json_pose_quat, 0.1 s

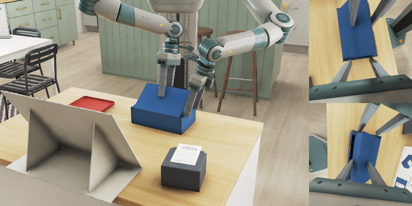R 510 4 118, 27 -10 -96, 90 -33 29, 56. L 583 118 83, -9 -25 -96, -94 35 0, 69. Base. Camera 1872 182 674, -90 -15 -40, -15 99 -2
{"right": {"position": [0.510, 0.004, 0.118], "rotation": [0.119, 0.810, 0.568, 0.084], "gripper": 0.056}, "left": {"position": [0.583, 0.118, 0.083], "rotation": [0.111, 0.566, -0.813, 0.079], "gripper": 0.069}, "base": [0.000, 0.000, 0.000]}

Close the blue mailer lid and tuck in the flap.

{"right": {"position": [0.505, 0.006, 0.103], "rotation": [0.155, 0.804, 0.563, 0.109]}, "left": {"position": [0.582, 0.118, 0.074], "rotation": [0.107, 0.567, -0.813, 0.075], "gripper": 0.071}}
